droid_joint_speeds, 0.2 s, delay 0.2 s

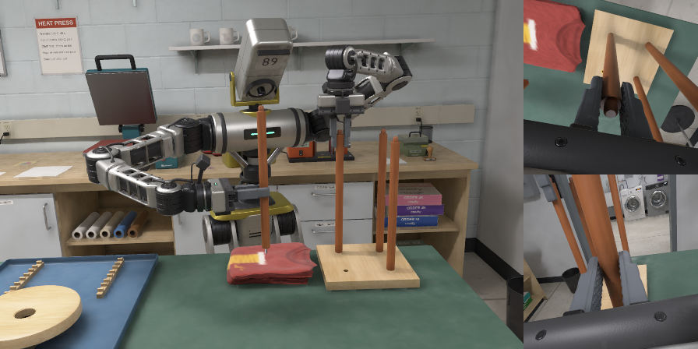R joints 80 57 -88 90 -1 52 -98, 493 -116 250, 9 100 0, 100 -9 0, 19. L joints 130 31 -101 93 124 -98 45, 406 117 326, 0 0 -100, 28 96 0, 19. Torso joints 381. Base. Camera 1479 -404 553, -93 27 -25, 29 96 -3

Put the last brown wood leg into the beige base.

[0.01, 0.00, 0.00, 0.00, 0.00, 0.00, 0.01, 1.00, -0.21, 0.03, 0.29, 0.00, -0.15, -0.17, -2.14, 1.00, -0.002, 0.000, 0.000, 0.00]
